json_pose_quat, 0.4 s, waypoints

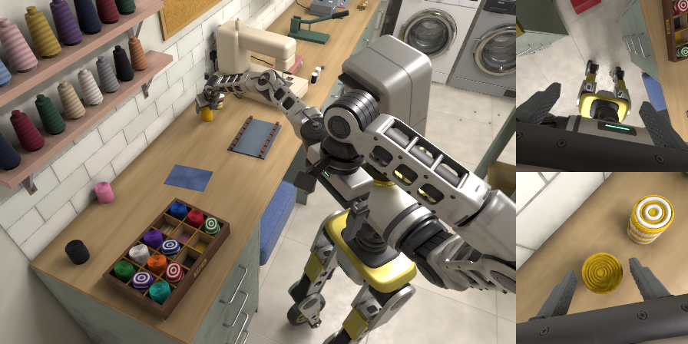R 139 -880 62, 2 -54 -84, -100 -4 0, 73. L 267 83 482, 0 0 -100, 0 -100 0, 110. Base. Camera 582 379 993, -34 -61 -71, -88 48 1
{"right": {"position": [0.139, -0.880, 0.062], "rotation": [0.196, 0.691, -0.666, 0.201], "gripper": 0.073}, "left": {"position": [0.267, 0.083, 0.482], "rotation": [0.000, 1.000, 0.000, 0.000], "gripper": 0.110}, "base": [0.000, 0.000, 0.000]}

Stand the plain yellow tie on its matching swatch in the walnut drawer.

{"right": {"position": [0.140, -0.884, 0.055]}}
